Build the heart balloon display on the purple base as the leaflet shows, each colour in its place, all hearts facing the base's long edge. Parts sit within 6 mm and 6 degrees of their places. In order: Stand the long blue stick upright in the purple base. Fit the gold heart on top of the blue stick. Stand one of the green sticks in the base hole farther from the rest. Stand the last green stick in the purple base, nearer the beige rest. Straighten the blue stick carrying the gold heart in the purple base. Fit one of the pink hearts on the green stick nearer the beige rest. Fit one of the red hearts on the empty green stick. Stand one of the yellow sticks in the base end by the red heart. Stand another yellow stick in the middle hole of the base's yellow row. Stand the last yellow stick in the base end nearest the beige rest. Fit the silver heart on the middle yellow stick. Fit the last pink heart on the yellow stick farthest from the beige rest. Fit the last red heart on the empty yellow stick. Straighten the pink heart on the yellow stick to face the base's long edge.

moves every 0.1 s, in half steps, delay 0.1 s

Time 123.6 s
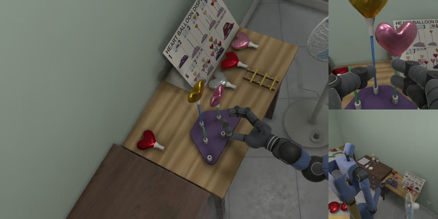C563 R509828395424523561564512576020t500479675i515521677m485522676e683813340

R423474429475486471500t500495502i500504501m500503501
R417484435477486468500e403516531
R412494444481488466500m500502501e386514533
R411502455485488463500e374510528
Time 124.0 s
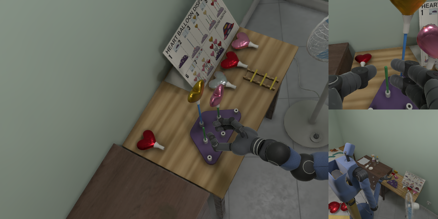C563 R493825381426548548560513579026t500475676i515523678m485524677e664817343

R411512466485490463500
R412520481485492463500
R412528492483494462500
R413530502482494464500
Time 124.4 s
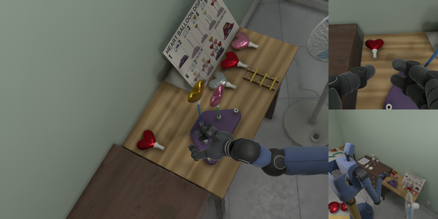C563 R475829376439570538557506582027t500474676i515524678m485524678e636818346

R413536509479496465500
R416540516479498465500
R417544523479498465500
R419548531479500465500
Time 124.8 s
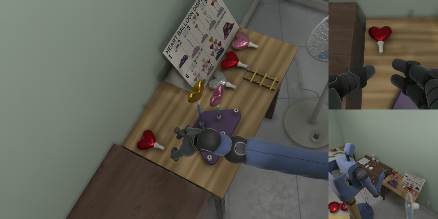C563 R458838379459587526557503582027t500474676i515524678m485524678e603817331

R422550538479500465500
R425550542481502466500
R433548539481502468500
R440544535484500472500
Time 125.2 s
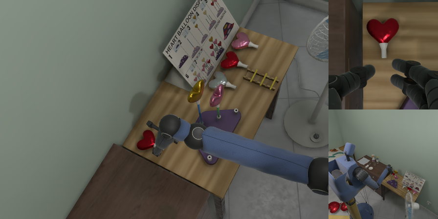C563 R442851387482598511557501582027t500474676i515524678m485524678e572803333

R460544525486500476500
R480546514489500480500
R495534504493500489500
R500514500
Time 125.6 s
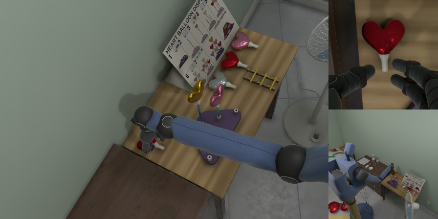C563 R435861391500600500557500582027t500474676i515524678m485524678e556790337

hold
hold
R500496500500500500500
R500498500
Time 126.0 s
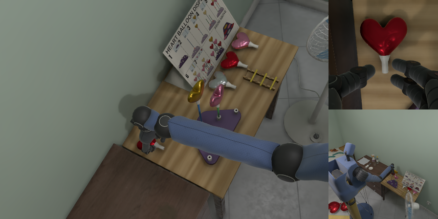C563 R435862391500600500557500582027t500474676i515524678m485524678e556790337

R500506500
R503530502
R504548505502502501500
R505550503
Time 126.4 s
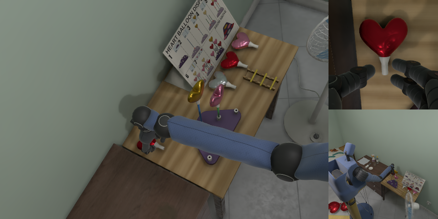C563 R435866392500600500557500582027t500474676i515524678m485524678e555789338

R504540500
R503524499
R501512498
hold
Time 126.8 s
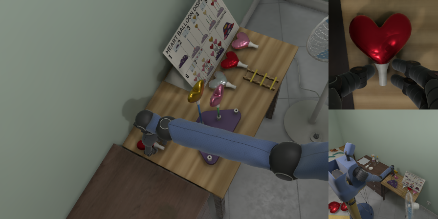C563 R435874392500600500558500582027t500474676i515524678m485524678e554789338

hold
hold
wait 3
R504498498
hold
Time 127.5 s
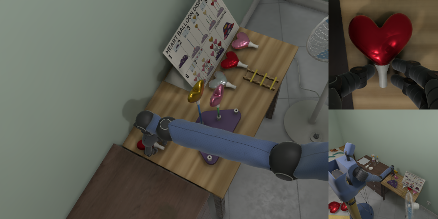C563 R435874392500600500558500582027t500474676i515524678m485524678e555789338

R503498499
hold
R503498499
Rt500501500i500499500m500498500
Rt500505500i500496500m500495500
Rm500495500
Rt500505500i500496500m500495500
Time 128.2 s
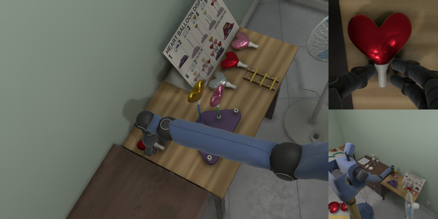C563 R435874392500600500558500582021t500478676i515521678m485521678e555789338

Rt500505500i500496500m500495500
Rt500500501i500496500m500494500
Rt500506498i500496499m500495498
Rt500517492i500488495m500487494
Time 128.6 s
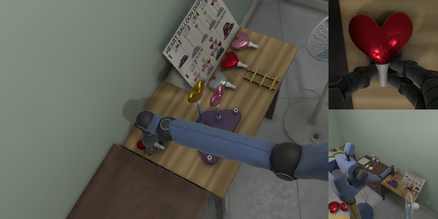C563 R435874392500600500558500582017t500479677i515519678m485517679e555789338

Rt500528486i500481492m500481491
Rt500528486i500480491m500481491
Ri500479492m500481492
Ri500479491
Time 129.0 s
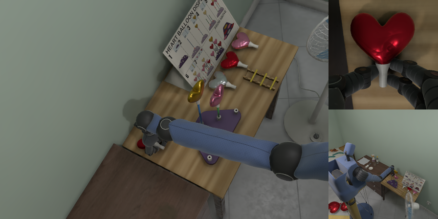C563 R435874392500600500558500582013t500482676i515519677m485516677e555789338

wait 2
R501474498502500504500
R504440498507500509500
R512424495512500519500
R522426490517500526500
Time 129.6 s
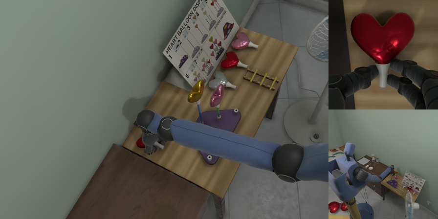C563 R435866392495600503558500582013t500482676i515518677m485516677e562795336

R535434484520500533500e596568482
R542436480522498534500
R548440477521498535500
R548442473521498535500
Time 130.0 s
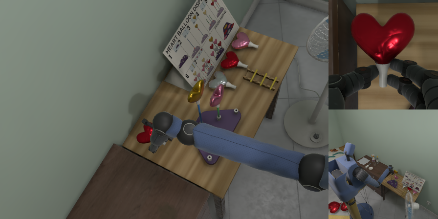C563 R442852389473595517557502582013t500482676i515518677m485516677e586810331

R552446470521500535500
R551448468521500535500
R555450465521500535500e622532509
R557452462521500535500e628524519
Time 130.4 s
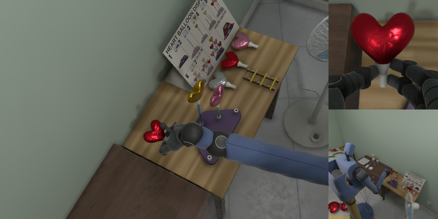C563 R453841384450582529556504583013t500482676i515519677m485516677e612818333

R561456459520498537500e629516522
R560456457520498537500e623508516
R562460462520500537500
R562464469523500536500
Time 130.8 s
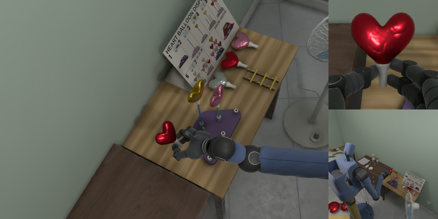C563 R465831376432562539554507584013t500482676i515519677m485516677e638820338

R565472485523500536500
R567476497523500536500e610492502
R568482519523502536500e606486513
R568486538524502537500e600480524
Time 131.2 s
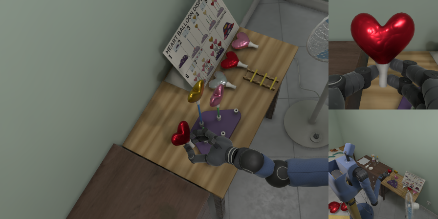C563 R478825375420538546552508585013t500482676i515519677m485516677e660819337

R564496556524502537500e587476530
R559502569525502536500e569474533
R530510564521502531500e529484526
R493516547516502524500e485498517
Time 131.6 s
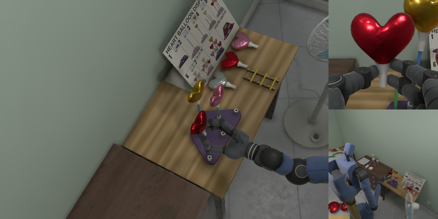C563 R490824388415510551552507585013t500482676i515519677m485516677e674815342

R477512524510502515500
R487504506505500507500
hold
R504498498
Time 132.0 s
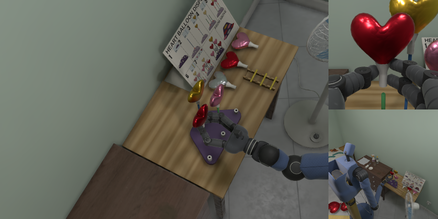C563 R487826393414499552551507585013t500482676i515519677m485516677e671816342

hold
R501502498500498500500
R501508498500494500500
R503510499502490501500
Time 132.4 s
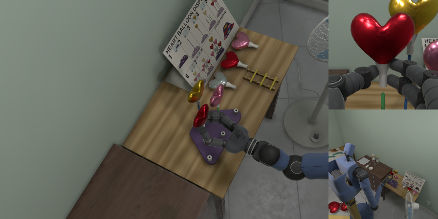C563 R488826393414499551551507586013t500482676i515519677m485516677e671816343

R504510498502490501500
R502510497
R500510496
R500510496
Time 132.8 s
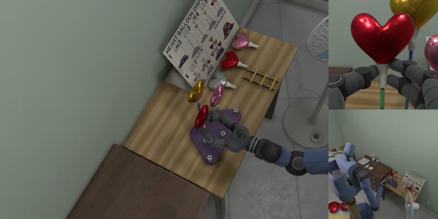C563 R488829393411498546546507588013t500482676i515519677m485516677e673814346

R499510497
R501512498
R501510498
R502510497i500478490
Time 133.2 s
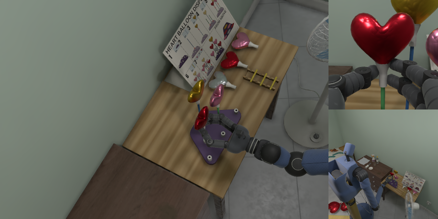C563 R488831393411498546546507588013t500482676i515519677m485516677e673815345

R499510497
R498510496
R499510497
R500512496
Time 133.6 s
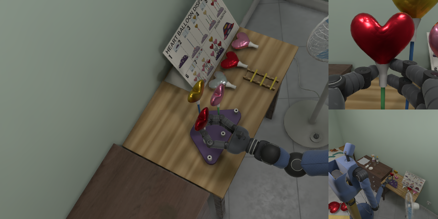C563 R488833393411498546546507588013t500482676i515518677m485516677e672815344

R502512497
R501510498
R501508498
R500498496
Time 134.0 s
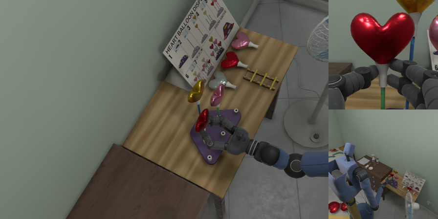C563 R488836393411498546546507588013t500482676i515518677m485516677e671815344

hold
hold
hold
R501498498
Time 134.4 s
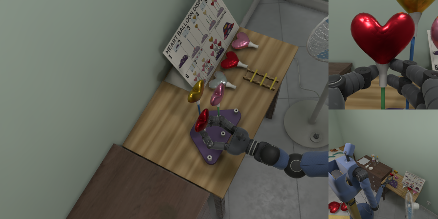C563 R488836393411498546546507588013t500482676i515518677m485515677e672815344

hold
hold
hold
hold
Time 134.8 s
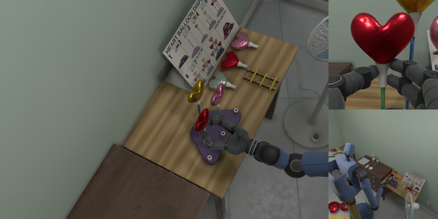C563 R488836393411498546546507588013t500482676i515518677m485515677e672815344

hold
R500498496m500482493
R501498494
hold
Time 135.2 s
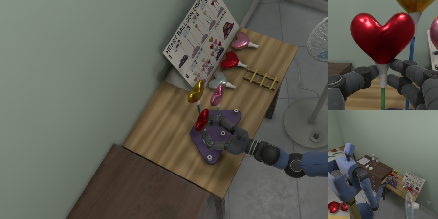C563 R488836393411498546546507588013t500482676i515518677m485516677e672815344

R503498495
R502498497
hold
hold
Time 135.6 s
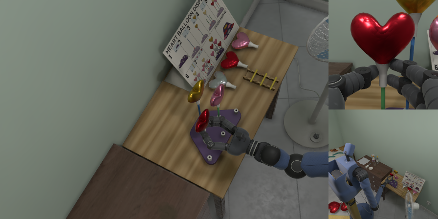C563 R488835392411498546546507588013t500482676i515518677m485516677e672815344

hold
hold
R499500495
hold
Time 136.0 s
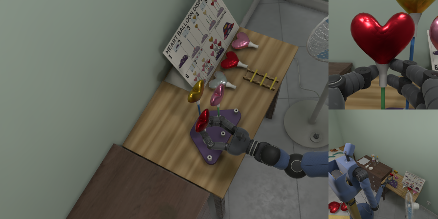C563 R488835392411498546546507588013t500482676i515518677m485516677e672815343

hold
R501498498
hold
Rt500514495i500488496m500491497
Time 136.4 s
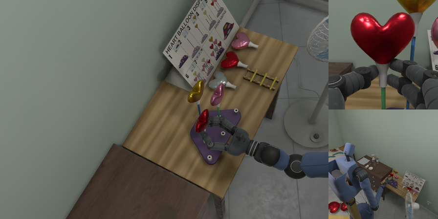C563 R488836392411498546546507588013t500482676i515518677m485516677e672815343

Rt500501500i500499500m500499500
Rt500499500i500501500m500501500
Rt500498500i500503500m500503500
Rt500497499i500503499m500504499
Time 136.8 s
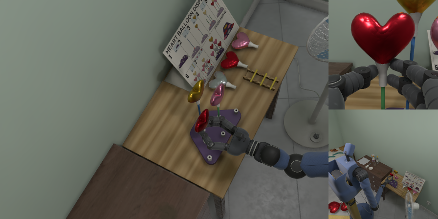C563 R488836392411498546546507588017t500480677i515520678m485517678e672815343

Rt500493500i500508500m500510500
Rt500492500
Ri500504501
hold
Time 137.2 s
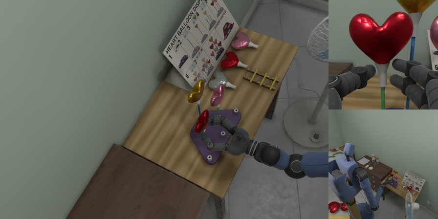C563 R488836392411498546546507588031t500473676i515527678m485526678e672815343

hold
R503500495
R510500492
R520498486
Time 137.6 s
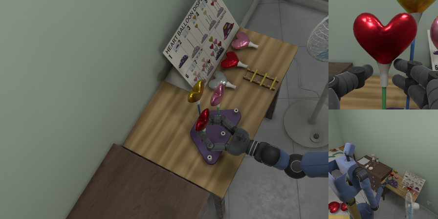C563 R488836392411498546546507588034t500471676i515527678m485527678e673815343

R532498481
R539500477i500501500
R541500478
R532500481
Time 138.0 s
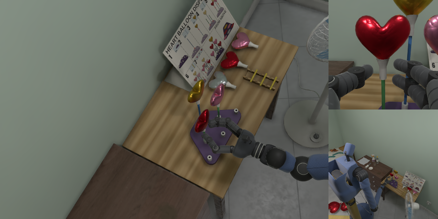C563 R495836388411498546546507589034t500471676i515527678m485527678e680814341

R515500490e511494509
R503498495
hold
hold
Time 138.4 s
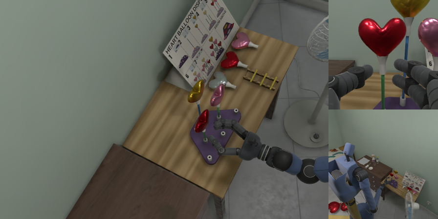C563 R498836387411498546546507588034t500471676i515528678m485527678e681814341

R524498491491506495500t500504500i500495500m500495500
R549498484482512487500t500508500i500493500m500493500
R568500487479518481500t500506499i500494499m500495499
R576500501479522476500t500502500i500497500m500498500e542492471
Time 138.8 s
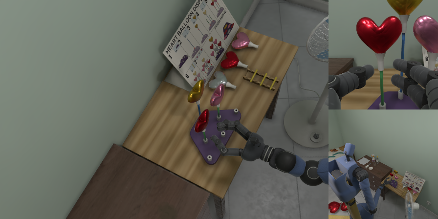C563 R504836386414507551551511585025t500476676i515523678m485523678e688813336

R577500511479524476500t500504500i500495500m500496500e536492477
R574500520479524476500t500503501
R570500527480524474500i500496500m500496500
R567498532480524474500t500506498i500494498m500495498
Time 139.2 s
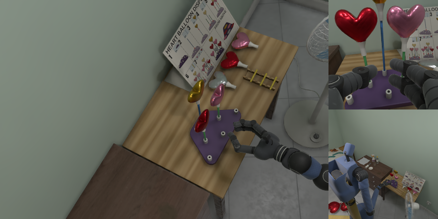C563 R521837389426529561566513574017t500480676i515519678m485519678e695812330

R561498538480524474500t500516493i500487495m500487495
R557498545480524474500t500503499i500498500m500498500e482508503
R554496550480524474500t500506498i500496499m500496499e470510512
R551496555480524474500t500491504i500507503m500506503e459512518
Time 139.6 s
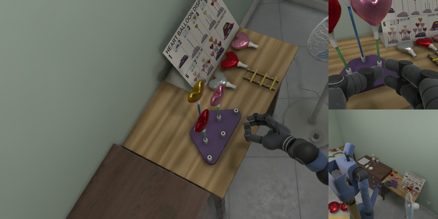C563 R534838398443550565579510561000t500489673i515511676m485512676e693813327

R548496561478522473500e448514525
R546496564478522473500e438514538
R543498569477522475500e434510549
R538502573474522478500e435504559
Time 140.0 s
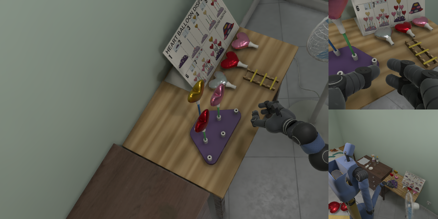C563 R544838411463568563588504548012t500482676i515516678m485516678e684815333

R538510582471520478500
R537516591470520480500
R535524595468518484500
R530526594466518487500
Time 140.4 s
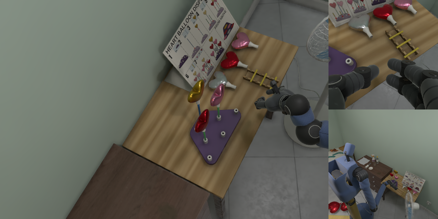C563 R553842429481584551594500535013t500481676i515517678m485516678e670817339

R528532591464516490500
R525534596465516493500
R522540597465516496500
R519542599467514497500
